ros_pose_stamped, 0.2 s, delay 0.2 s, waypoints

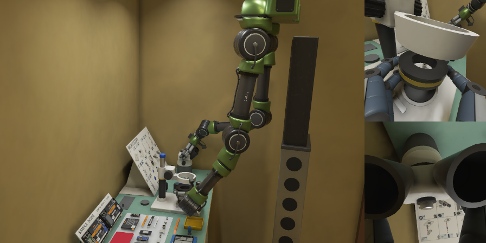R 520 -336 898, 54 16 -83, -22 97 5, 98, tips 0 -58 145, 12 57 146, -12 57 146. L 366 83 862, 62 -76 -22, -76 -65 10, 74, tips 0 47 145, 12 -54 146, -12 -35 147. Base. Camera -105 1579 1591, 31 -92 -23, -95 -32 3
right_pose: {position: {x: 0.5205, y: -0.3364, z: 0.8982}, orientation: {x: -0.097, y: 0.951, z: 0.057, w: 0.288}}
right_gripper: {position: 0.0978}
right_thumb: {thumb_x: 0.0000, thumb_y: -0.0582, thumb_z: 0.1449}
right_index: {index_x: 0.0115, index_y: 0.0567, index_z: 0.1463}
right_middle: {middle_x: -0.0115, middle_y: 0.0566, middle_z: 0.1461}
left_pose: {position: {x: 0.3661, y: 0.0832, z: 0.8625}, orientation: {x: 0.722, y: -0.299, z: 0.549, w: 0.297}}
left_gripper: {position: 0.0741}
left_thumb: {thumb_x: 0.0000, thumb_y: 0.0469, thumb_z: 0.1452}
left_index: {index_x: 0.0115, index_y: -0.0536, index_z: 0.1464}
left_middle: {middle_x: -0.0115, middle_y: -0.0350, middle_z: 0.1465}
base: {forward: 0.0000, left: 0.0000, turn_left: 0.000}

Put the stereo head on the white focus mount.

right_pose: {position: {x: 0.5202, y: -0.3364, z: 0.9163}, orientation: {x: -0.097, y: 0.951, z: 0.057, w: 0.288}}
right_gripper: {position: 0.0828}
right_thumb: {thumb_x: 0.0000, thumb_y: -0.0127, thumb_z: 0.1389}
right_index: {index_x: 0.0115, index_y: 0.0208, index_z: 0.1443}
right_middle: {middle_x: -0.0115, middle_y: 0.0196, middle_z: 0.1431}
left_pose: {position: {x: 0.3659, y: 0.0839, z: 0.8623}, orientation: {x: 0.719, y: -0.299, z: 0.551, w: 0.299}}
left_gripper: {position: 0.0591}
left_thumb: {thumb_x: 0.0000, thumb_y: 0.0306, thumb_z: 0.1441}
left_index: {index_x: 0.0115, index_y: -0.0325, index_z: 0.1465}
left_middle: {middle_x: -0.0115, middle_y: -0.0342, middle_z: 0.1465}
base: {forward: 0.0006, left: -0.0003, turn_left: 0.000}
